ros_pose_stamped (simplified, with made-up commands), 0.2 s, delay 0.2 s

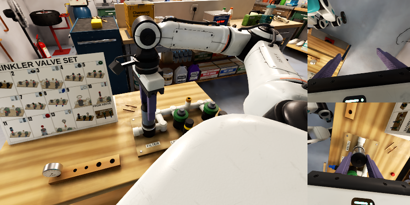R 360 -315 136, 0 0 -100, 90 -44 0, 49. L 345 440 339, 0 0 -100, 0 100 0, 128. Base. Head -50 42. Camera 123 -64 487, 48 -57 -67, -77 -64 0
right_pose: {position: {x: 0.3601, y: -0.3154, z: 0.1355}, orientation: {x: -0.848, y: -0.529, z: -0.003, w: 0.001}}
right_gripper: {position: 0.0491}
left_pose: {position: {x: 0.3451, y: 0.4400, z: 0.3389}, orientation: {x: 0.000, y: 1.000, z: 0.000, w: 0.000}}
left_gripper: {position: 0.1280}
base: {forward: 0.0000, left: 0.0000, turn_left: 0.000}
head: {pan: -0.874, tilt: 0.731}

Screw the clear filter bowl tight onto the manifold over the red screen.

right_pose: {position: {x: 0.3606, y: -0.3160, z: 0.1336}, orientation: {x: -0.849, y: -0.528, z: -0.003, w: -0.003}}
right_gripper: {position: 0.0601}
left_pose: {position: {x: 0.3455, y: 0.4397, z: 0.3389}, orientation: {x: 0.000, y: 1.000, z: 0.000, w: 0.000}}
base: {forward: 0.0000, left: 0.0001, turn_left: 0.000}
head: {pan: -0.872, tilt: 0.732}
